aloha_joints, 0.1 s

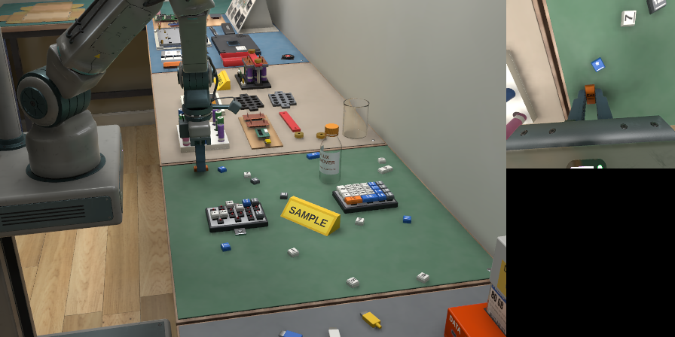R joints -144 -43 -121 143 -74 38 87, 354 85 15, 0 0 -100, -3 -100 0, 16. Torso joints 478. Base. Camera 249 -1245 652, 15 88 -44, 98 -18 -2
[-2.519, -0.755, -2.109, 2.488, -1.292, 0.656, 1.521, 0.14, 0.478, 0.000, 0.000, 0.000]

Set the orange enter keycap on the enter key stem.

[-2.483, -0.733, -2.066, 2.490, -1.240, 0.669, 1.477, 0.10, 0.478, 0.000, 0.000, 0.000]
